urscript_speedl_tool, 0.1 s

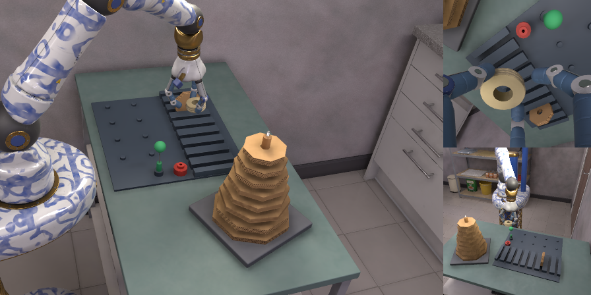R 4 844 1212, 8 100 -1, -70 6 71, 52, tips 0 -37 147, 24 14 144, -32 20 147. Base. Camera 1091, 7 63 77, 99 -11 0

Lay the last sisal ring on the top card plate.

speedl(in_tool([-0.038, -0.213, -0.119, 0.06, 0.01, 0.71]), a=5)
rq_move(188)
set_thumb([0.000, 0.000, 0.000])
set_index([0.000, 0.000, 0.000])
set_middle([0.000, 0.000, 0.000])
set_base([0.000, 0.000, 0.00])
